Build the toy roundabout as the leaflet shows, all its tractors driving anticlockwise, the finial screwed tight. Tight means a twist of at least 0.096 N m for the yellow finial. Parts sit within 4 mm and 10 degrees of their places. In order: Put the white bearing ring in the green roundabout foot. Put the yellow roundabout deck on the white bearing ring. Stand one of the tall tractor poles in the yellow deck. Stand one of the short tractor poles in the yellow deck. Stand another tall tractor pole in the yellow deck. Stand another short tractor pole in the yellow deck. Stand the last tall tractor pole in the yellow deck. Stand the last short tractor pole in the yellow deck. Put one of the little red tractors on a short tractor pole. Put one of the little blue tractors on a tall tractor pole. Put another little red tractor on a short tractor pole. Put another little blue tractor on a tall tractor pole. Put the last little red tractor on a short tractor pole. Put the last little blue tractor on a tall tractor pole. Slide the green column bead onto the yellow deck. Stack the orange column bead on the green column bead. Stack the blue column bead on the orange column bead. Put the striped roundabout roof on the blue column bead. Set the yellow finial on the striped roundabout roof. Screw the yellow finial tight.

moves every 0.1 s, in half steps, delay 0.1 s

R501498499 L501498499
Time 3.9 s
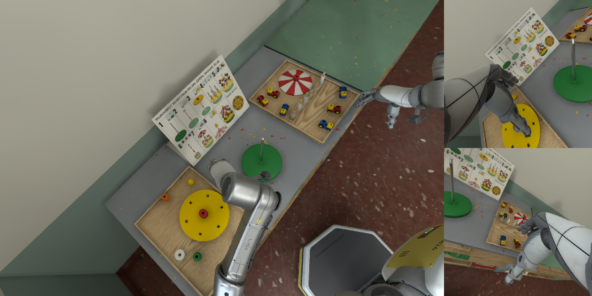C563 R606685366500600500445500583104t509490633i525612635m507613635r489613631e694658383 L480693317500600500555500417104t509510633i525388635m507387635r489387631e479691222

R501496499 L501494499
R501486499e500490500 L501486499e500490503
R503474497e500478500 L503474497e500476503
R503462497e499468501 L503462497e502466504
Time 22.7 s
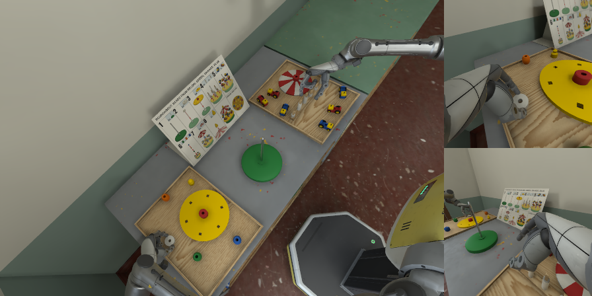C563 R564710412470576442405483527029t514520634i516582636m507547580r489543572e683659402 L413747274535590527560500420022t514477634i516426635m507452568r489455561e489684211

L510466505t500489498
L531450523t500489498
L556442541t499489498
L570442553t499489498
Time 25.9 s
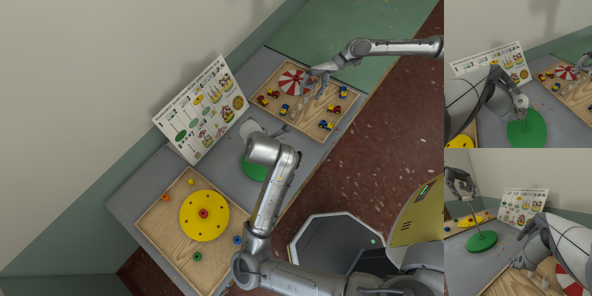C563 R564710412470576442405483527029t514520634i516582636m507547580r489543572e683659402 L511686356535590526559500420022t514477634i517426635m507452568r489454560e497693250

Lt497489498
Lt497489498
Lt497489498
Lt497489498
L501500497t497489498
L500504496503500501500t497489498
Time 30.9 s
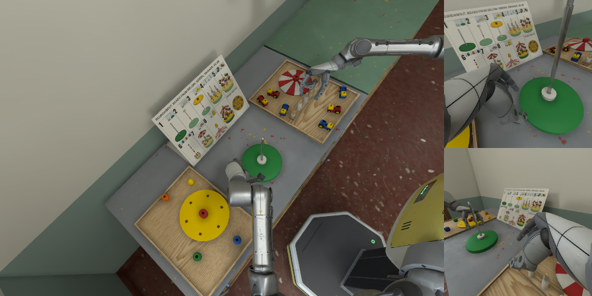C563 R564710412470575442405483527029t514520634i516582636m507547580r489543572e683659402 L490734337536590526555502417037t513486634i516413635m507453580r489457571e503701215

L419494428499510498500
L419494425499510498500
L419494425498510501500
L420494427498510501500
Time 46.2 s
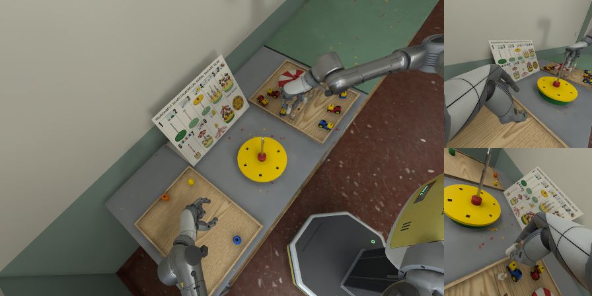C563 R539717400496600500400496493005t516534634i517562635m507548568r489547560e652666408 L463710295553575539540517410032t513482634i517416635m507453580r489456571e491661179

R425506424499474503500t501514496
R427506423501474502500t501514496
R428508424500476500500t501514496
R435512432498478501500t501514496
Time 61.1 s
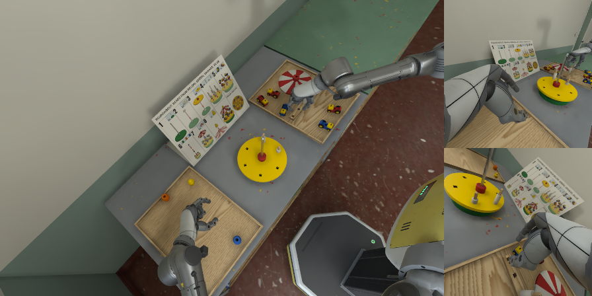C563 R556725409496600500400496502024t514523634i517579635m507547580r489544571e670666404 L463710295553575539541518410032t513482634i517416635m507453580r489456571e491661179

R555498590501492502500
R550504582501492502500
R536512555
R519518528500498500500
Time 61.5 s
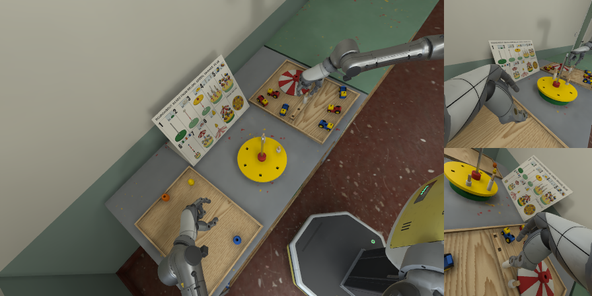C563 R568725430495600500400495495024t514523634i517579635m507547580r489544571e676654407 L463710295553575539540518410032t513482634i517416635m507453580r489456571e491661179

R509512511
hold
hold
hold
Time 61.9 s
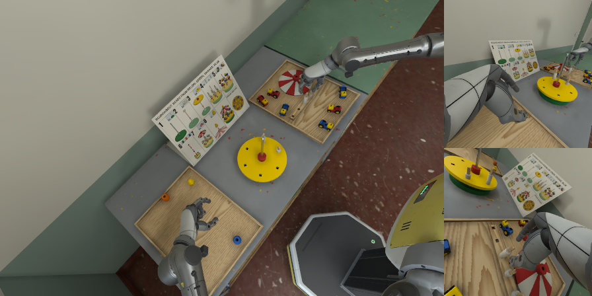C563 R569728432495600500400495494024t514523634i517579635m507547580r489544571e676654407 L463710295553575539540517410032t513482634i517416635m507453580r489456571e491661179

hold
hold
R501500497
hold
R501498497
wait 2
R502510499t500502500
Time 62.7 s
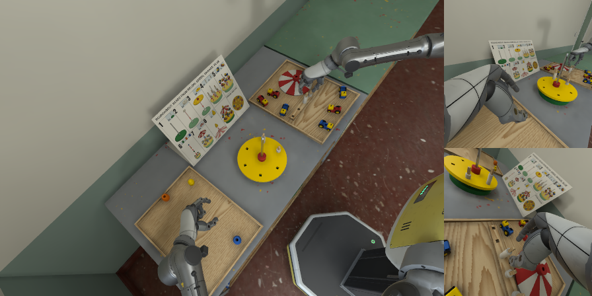C563 R569728432495600500400495494024t514523634i517579635m507547580r489544571e676654407 L463710295553575539540517410032t513482634i517416635m507453580r489456571e491661179

R501522497t501505500i500496500
R501534497500498500500
R502538499t501504500i500496500
R502536499t501504500i500496500
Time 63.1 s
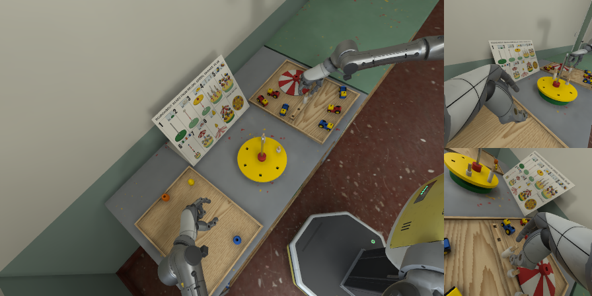C563 R569733432495600499400495493018t515527634i517576635m507547580r489544571e674658406 L463710295553575539540517410032t513482634i517416635m507453580r489456571e491661179

R502526499i499496500
R502512499t500503500i499496500
R502502499t501503500i500495500
Rt500503500i500495500
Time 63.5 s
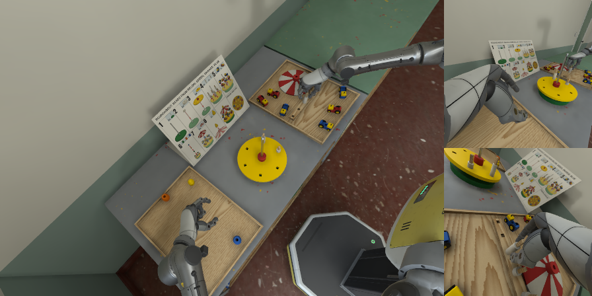C563 R569738432495600499400495493012t515531634i516572635m507547580r489544571e674660405 L463710295553575539540517410032t513482634i517416635m507453580r489456571e491661179

Rt500503500i500495500
Rt500504500i500495500
Rt501504500i501495500
Rt501504500i501494500
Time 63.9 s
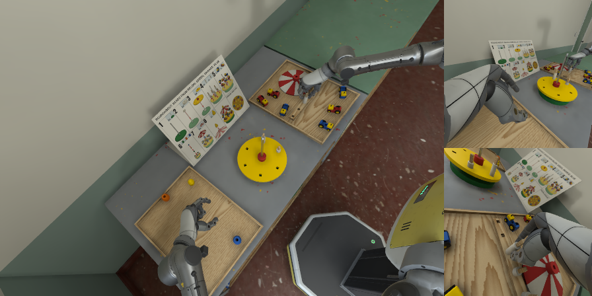C563 R569738432495600500400495493006t516534634i517566636m507547580r489544571e674660405 L463710295553575539540517410032t513482634i517416635m507453580r489456571e491661179

Rt500502499i501496499
R503486498t500507498i501492497m500500498r500500498
R503474498t501512496i502488495m500500496r500500497
R502464499t501513496r500500497
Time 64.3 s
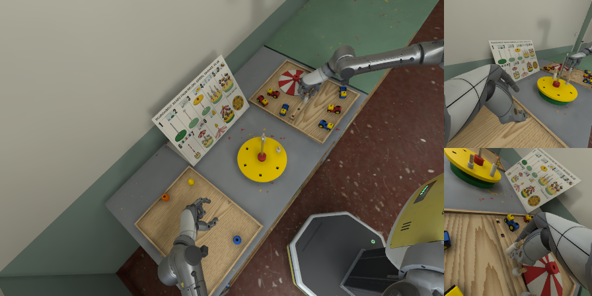C563 R569737432495600500400495494004t516534634i517564635m507547579r489544570e675659406 L463710295553575539540517410032t513482634i517416635m507453580r489456571e491661179

R501458497t502514496i502488496m500500497r500500497
R498460489t501514496m500500497r500500497
R494466478t501514496m500500497r500500497
R484472447t502514496i502487496m500500497r500500497
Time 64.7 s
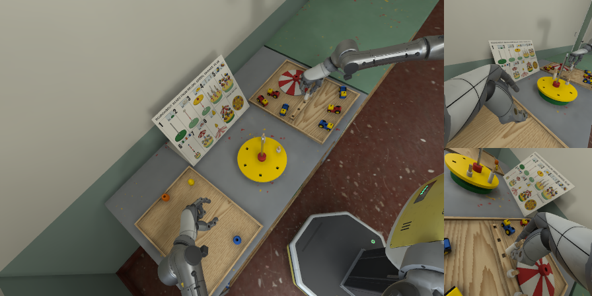C563 R569729431495600500400495494003t516536634i517564635m507547574r489544566e676655406 L463710295553575539540517410032t513482634i517416635m507453580r489456571e491661179

R472476416500498500500t502514496m500500497r500501497
R465482397t502514496i502486495m500500497r500501497
R465488393t502514496m500500497
R465490393498498501500t502514496m500500497r500501498
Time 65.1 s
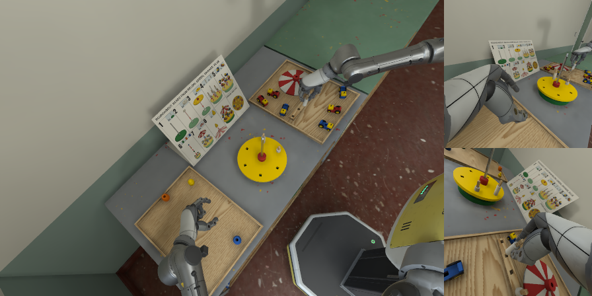C563 R563724413495600500400495493003t516536634i517564635m507547571r489545562e675660405 L463710295553575539540517410032t513482634i517416635m507453580r489456571e491661179

R464490391
R464490391t502514495m500501498r500501499
R465490393500498500500
R463488394
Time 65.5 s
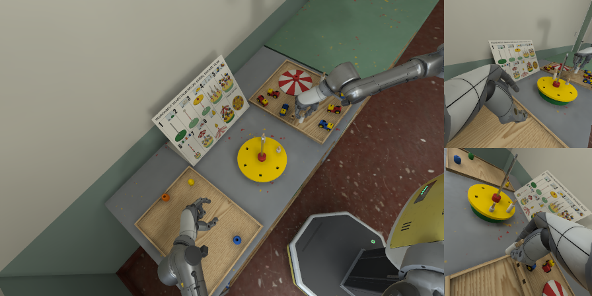C563 R555722390495600500400495492004t516536634i517563635m507548568r489546561e669672402 L463710295553575539540517410032t513482634i517416635m507453580r489456571e491661179

R461488395498498501500
R457490395
R452492398500498500500
R445492402
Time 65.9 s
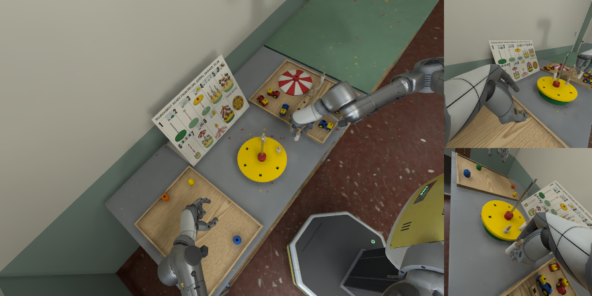C563 R546720367495600499401495491004t516536634i517563635m507548568r489546561e654685398 L463710295553575539540517410032t513482634i517416635m507453580r489456571e491661179

R439494408500498500500
R432498415
R433504428500498500500
R453516454
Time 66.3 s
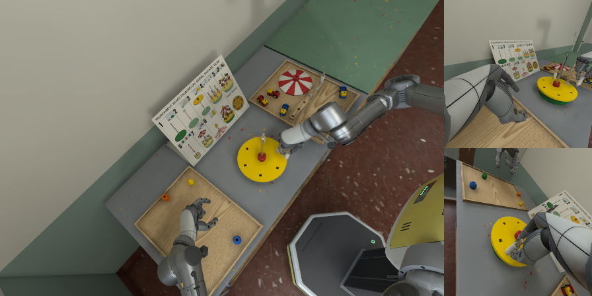C563 R532720348495600499401495490004t516536634i517563635m507548568r489546561e633694390 L462710295553575539540517410032t513482634i517416635m507453580r489456571e491661179

R479524480
R497518495
hold
hold
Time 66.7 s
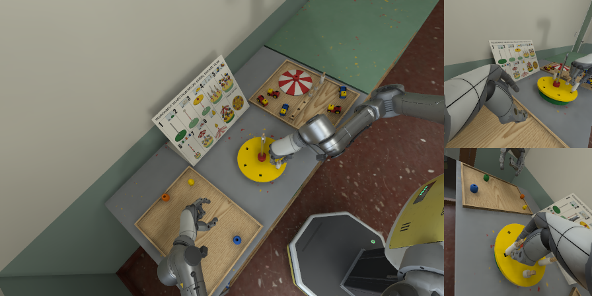C563 R527724343496600499401496489004t516536634i517563635m507548568r489546561e630696387 L463710295553575539540518410032t513482634i517416635m507453580r489456571e491661179

hold
hold
hold
R504498502
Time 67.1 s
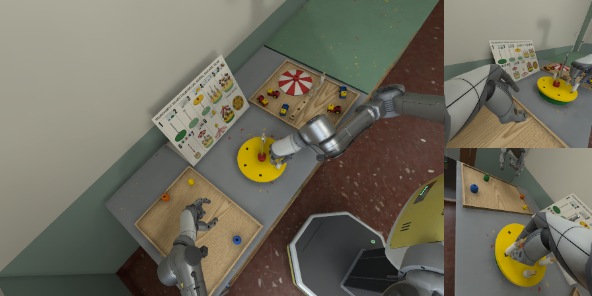C563 R527724343495600499401495489004t516536634i517563635m507548568r489546561e630696387 L462710295553575539541518410032t513482634i517416635m507453580r489456571e491661179

R505498504
hold
hold
hold
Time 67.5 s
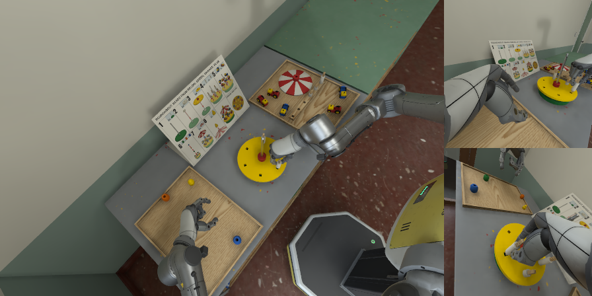C563 R527724344495600499401495489004t516536634i517563635m507548568r489546561e630696387 L463710295553575539540518410032t513482634i517416635m507453580r489456571e491661179

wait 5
R501502502497502499500
R502506503496504500500
R502508503496504500500
R500508504497502499500
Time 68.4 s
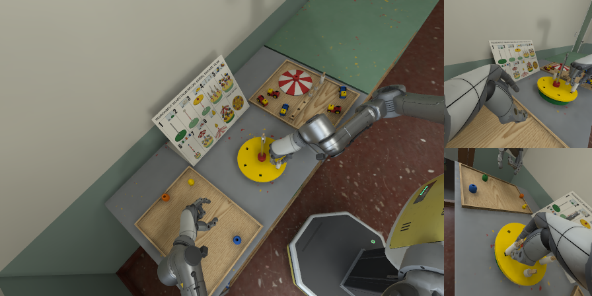C563 R527725344495600497400495491004t516536634i517563635m507548568r489546561e631696387 L462710295553575539540518410032t513482634i517416635m507453580r489456571e491661179

R502508503
R503510501
R503512501
R503514501
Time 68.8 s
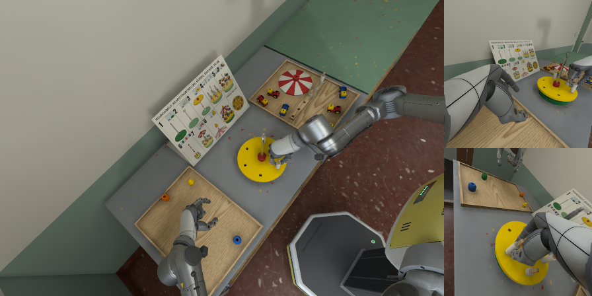C563 R527727345496600496400496492004t516536634i517563635m507548568r489546561e631697386 L462710295553575539540518410032t513482634i517416635m507453580r489456571e491661179

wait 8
Rt502508498i501493498
Rt500501500i500499500
Rt500499500i500501500
hold
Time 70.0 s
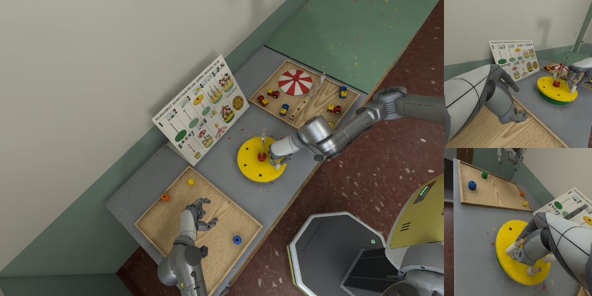C563 R527729345496600496400496492006t516534634i517565636m507548568r489546561e632698386 L463710295553575539540518410032t513482634i517416635m507453580r489456571e491661179

Rt500499500i500501500
R502496499
R503484498t499496500i499504500e493486511
R505468504t498492500i499509500m500499505r500499505e492480517
R515452524500502500500t498489500i499512500r500498507
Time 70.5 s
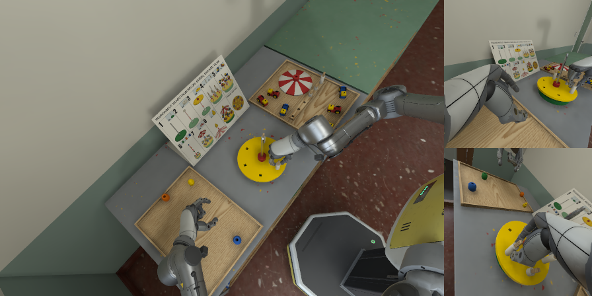C563 R527726345496600497400496492012t515530634i517569636m507548568r489545562e631696388 L462710295553575539540518410032t513482634i517416635m507453580r489456571e491661179

R527444544500506500500t499492500m500499509r500498507
R539458568500512500500t499496500r500499506
R549484585500514500500t500499500m500500506
R554502592500514500500m500500502
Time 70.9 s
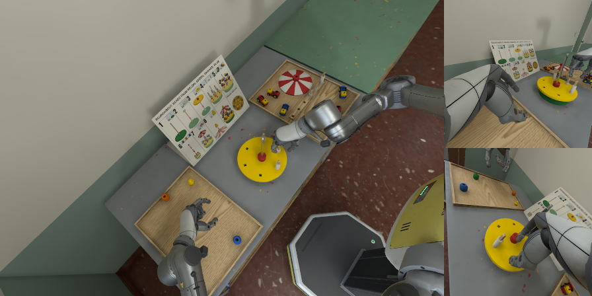C563 R534718358495600497400495499024t514523634i516579636m507547577r489543570e641690394 L463710295553575539540518410032t513482634i517416635m507453580r489456571e491661179

R554508592500516500500m500500502r500500501
R551510591502516499500m500500502
R552512593502514499500
R552514593502514499500
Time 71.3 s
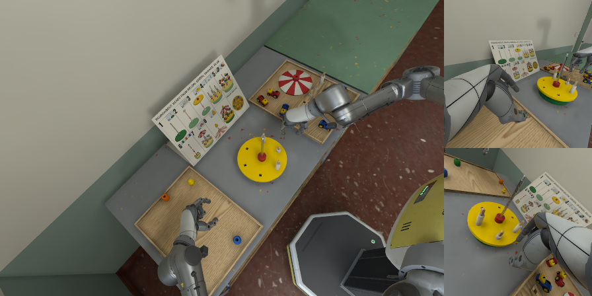C563 R543719376495600498401496509024t514523634i516579636m507547580r489543571e653686397 L463710295553575539541518410032t513482634i517416635m507453580r489456571e491661179

R552514593503516501500
R552512593501516502500
R552512593501516502500
R551514591502514499500
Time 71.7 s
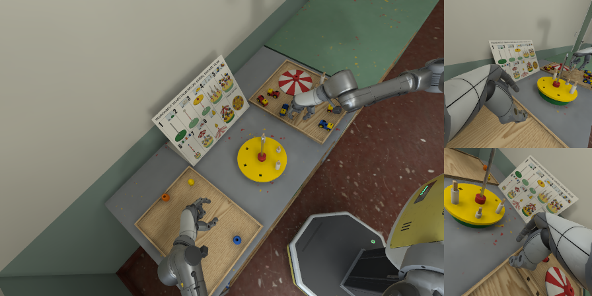C563 R554723396495600498402495520024t514523634i516579636m507547580r489543571e668679398 L463710295553575539540518410032t513482634i517416635m507453580r489456571e491661179

R552514590502514499500
R551512591503516501500
R551512591503516501500
R551512591502516499500
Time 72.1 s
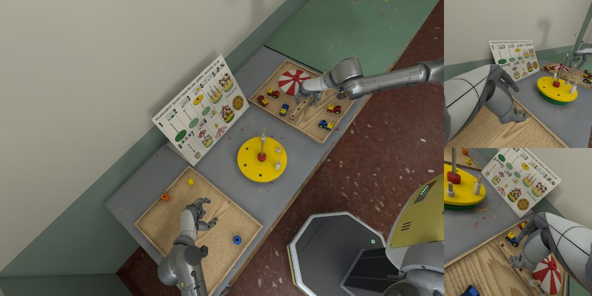C563 R565726419495600500405495532024t514523634i516579636m507547580r489543571e680672398 L463710295553575539540518410032t513482634i517416635m507453580r489456571e491661179

R552514590502516499500e521474504
R550516589503514501500e516478504
R546518580503514501500e510488501
R532520553502510499500
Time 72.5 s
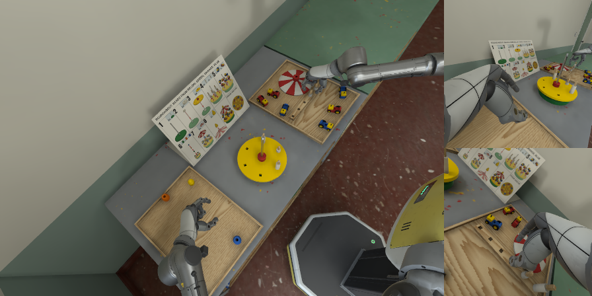C563 R575730438495600501409495542024t514523634i516579636m507547580r489543571e684667399 L463710295553575539540517410032t513482634i517416635m507453580r489456571e491661179

R517522527
R506514510
R503504501
hold
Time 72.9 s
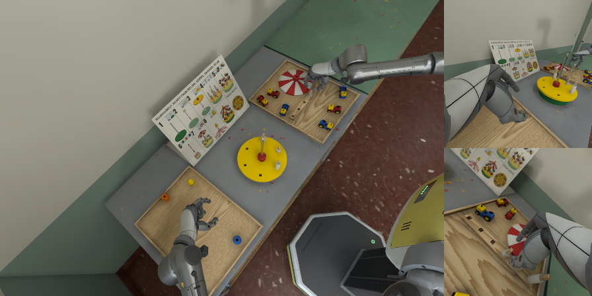C563 R577733442495600502410495544024t514523634i516579636m507547580r489543571e684667399 L463710295553575539540517410032t513482634i517416635m507453580r489456571e491661179

hold
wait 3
R501498497
hold
R501498497
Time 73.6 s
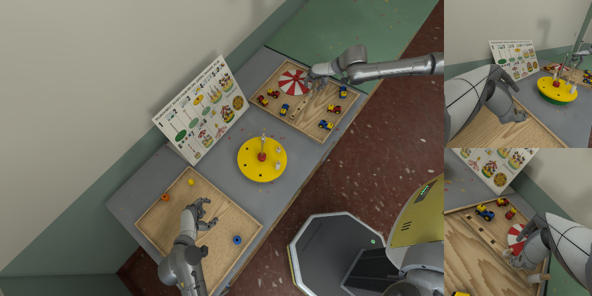C563 R577733441496600502410495544024t514523634i516579636m507547580r489543571e684667399 L463710295553575539540517410032t513482634i517416635m507453580r489456571e491661179

hold
hold
R502510499500502500500t500502500i500497500
R502522499t501505500i500493500
R502532499
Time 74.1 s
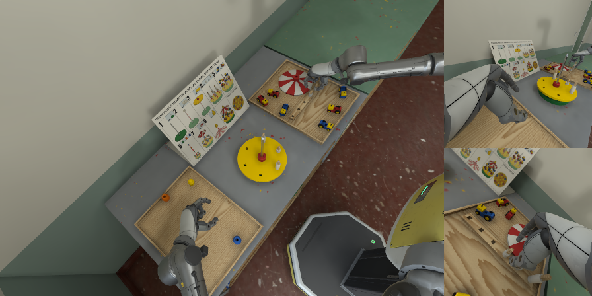C563 R577734441496600502410495544023t514523634i516578636m507547580r489543571e683668398 L463710295553575539540517410032t513482634i517416635m507453580r489456571e491661179

R501538497t501504500i500493499
R501536497t500504500i500493499
R499526498i500494500
R502512499t501504500
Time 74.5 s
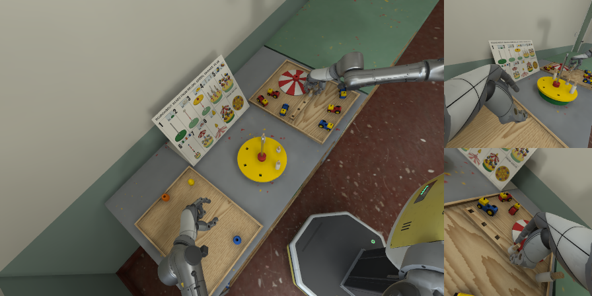C563 R577742441496600502410495544012t515529634i516568635m507547580r489543571e681674396 L463710295553575539540517410032t513482634i517416635m507453580r489456571e491661179

R502502499t501504500i501496500
R502498499t501504500i501494500
Rt501504500i501494500
Rt500501500i500499500
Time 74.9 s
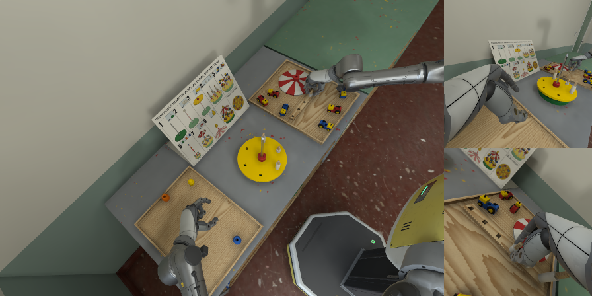C563 R577743441496600502411495544006t516533634i517564636m507547580r489543571e681674396 L463710295553575539540518410032t513482634i517416635m507453580r489456571e491661179

Rt501506498i501494497m500500499r500500499
Rt501511497i502488495m500500497r500500497
Rt501514496i502485495m500500496
R502486499t501514496i502486495r500500497
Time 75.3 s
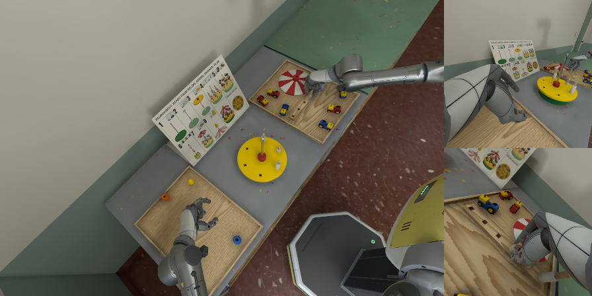C563 R577744441496600502411495544005t516534634i517563635m507547578r489543569e681674396 L463710295553575539540517410032t513482634i517416635m507453580r489456571e491661179

R502472499t501514496m500500497r500500497
R502462499t501514496m500500497r500500497
R501460497t501514496m500500497r500500497
R496460490501498502500t501514496m500500497r500501497
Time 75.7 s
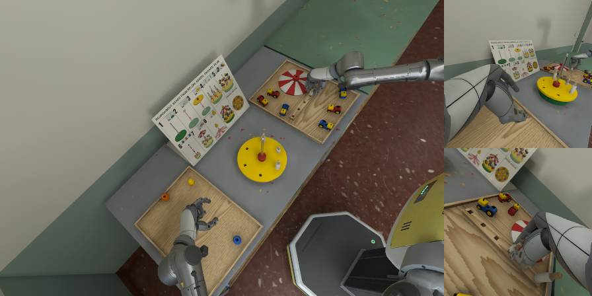C563 R577738441496600502411495544005t516534634i517562635m507547575r489544566e683670397 L463710295553575539540518410032t513482634i517416635m507453580r489456571e491661179

R495464480500496500500t501514496m500500497r500501497
R483466449500494500500t501514496m500500497r500501497
R470470420500490500500t501514496m500500497r500501498
R464476403500488500500t501514496m500500497r500501498
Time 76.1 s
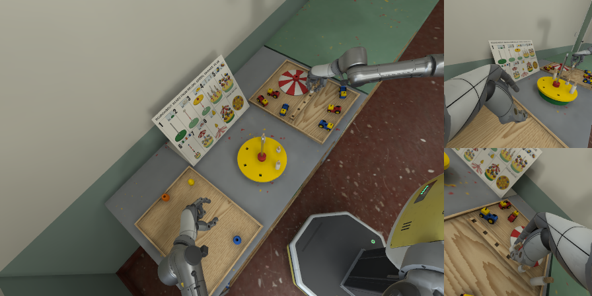C563 R574731434495600502409495541005t516534634i517562635m507547571r489545562e684669398 L463710295553575539540517410032t513482634i517416635m507453580r489456571e491661179

R461478397500488500500t501514496m500501498r500501499
R460480396498488501500t501514496m500501498r500501499
R460482396497486499500t501514496
R461482397499486498500t501514496
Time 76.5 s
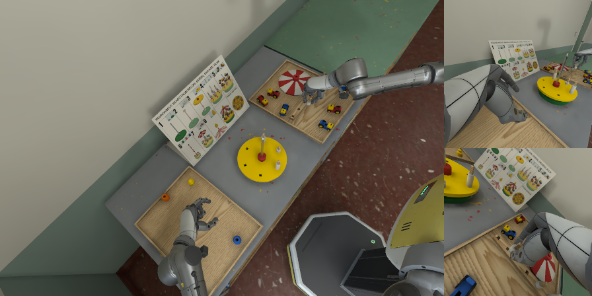C563 R566726412495600502406495533005t516534634i517562635m507548568r489546560e680675396 L463710295553575539540517410032t513482634i517416635m507453580r489456571e491661179

R461480397500486500500t501514496
R461480395498488501500t501514496
R461482395498488501500t501514496
R461482397498486501500t501514496
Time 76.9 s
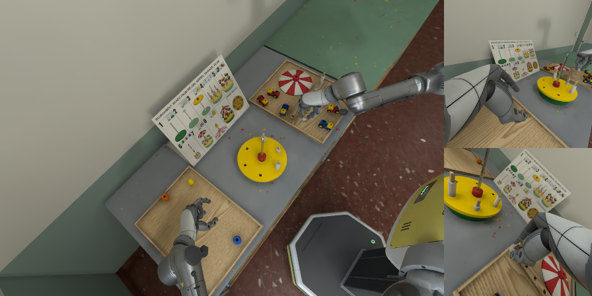C563 R558723392495600502403495525005t516534634i517562635m507548568r489546560e673681395 L463710295553575539540517410032t513482634i517416635m507453580r489456571e491661179

R461480397500486500500t501514496
R461480397499488498500t501515496e422530496
R461480397497488499500t501515496
R461480397500486500500t501515496
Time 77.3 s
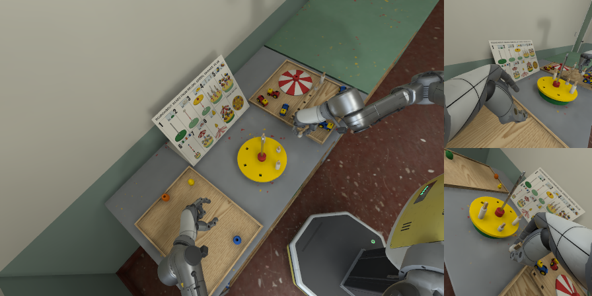C563 R549718367495600501401495515005t516534634i517562635m507548568r489546560e655691393 L463710295553575539540517410032t513482634i517416635m507453580r489456571e491661179

R459482398500486500500t501514496
R451482401498486501500t501514496
R442482409498486501500t501514496
R428484424499486498500t501514496
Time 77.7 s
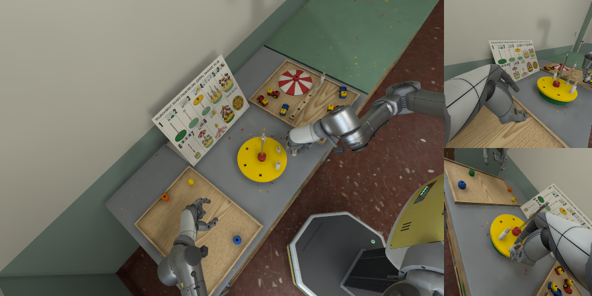C563 R540715348495600501400495506005t516534634i517562635m507548568r489546560e640696388 L463710295553575539540517410032t513482634i517416635m507453580r489456571e491661179

R415488444499484498500t501514496
R403500472498486501500t500514496
R401516495499488503500t500514496
R421548506499490503500t500514496
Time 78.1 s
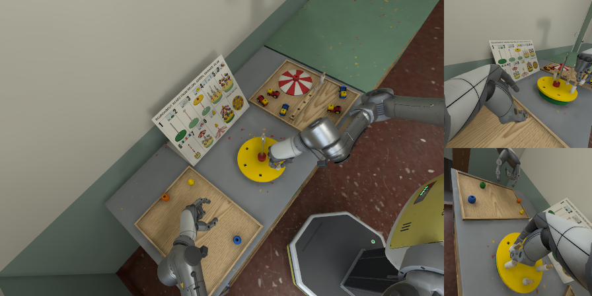C563 R519714335496600500400496494005t516534634i517562635m507548568r489546560e614695383 L462710295553575539540517410032t513482634i517416635m507453580r489456571e491661179

R449572508499494503500t500514496
R476568507t500514496 L504496500
R496548505t500514496e511512491
R504524502499500503500t500514496e509506499
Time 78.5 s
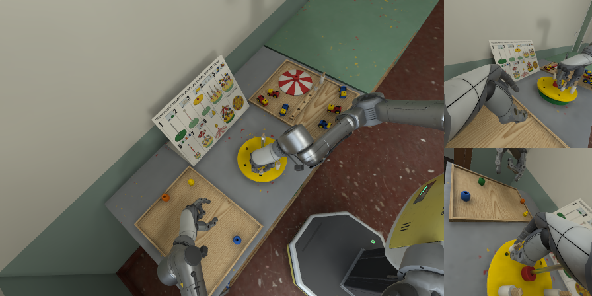C563 R508727336496600499401496490005t516534634i517562635m507548568r489546560e612697379 L462710295553575539540518410032t513482634i517416635m507453580r489456571e491661179

R504508502t500514496
Rt500514496
R503498501t500514496
Rt500514496
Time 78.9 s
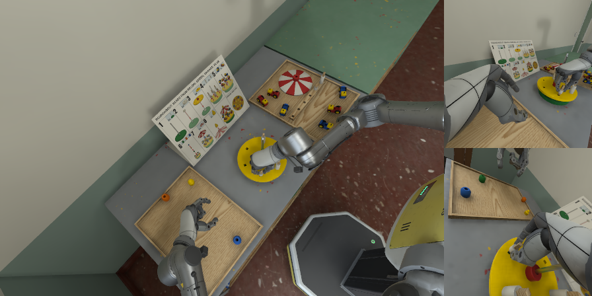C563 R508729336495600499401495490005t516534634i517562635m507548568r489546560e613698379 L462710295553575539540518410032t513482634i517416635m507453580r489456571e491661179

Rt500514496
Rt500514496
R504498502t500514496
Rt500514496
Rt500514496
R504498500t500514496
Rt500514496
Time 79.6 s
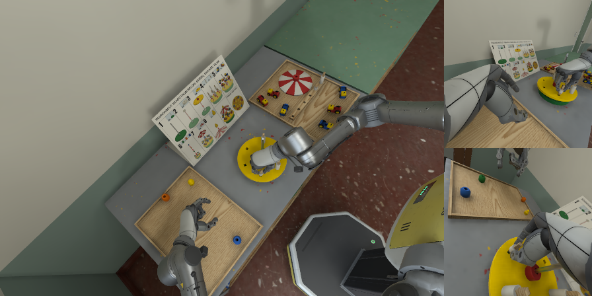C563 R509729336495600499401495490005t516534634i517562635m507548568r489546560e613698380 L462710295553575539540518410032t513482634i517416635m507453580r489456571e491661179

Rt500514496
Rt500514496
Rt500514496
Rt500514496
Rt500514496
R501500502499500498500t500514496i502487496
R499502503498500497500t500514496
R499502503496500493500t500514495
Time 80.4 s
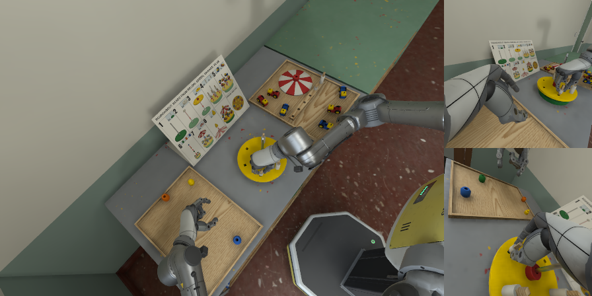C563 R509730337497600498401496490005t516534634i517563636m507548568r489546560e613697380 L463710295553575539540518410032t513482634i517416635m507453580r489456571e491661179

R498504504496500490500t500514495
R498506501498502492500t500514496
R500510500t500513496
R503510501t500513496
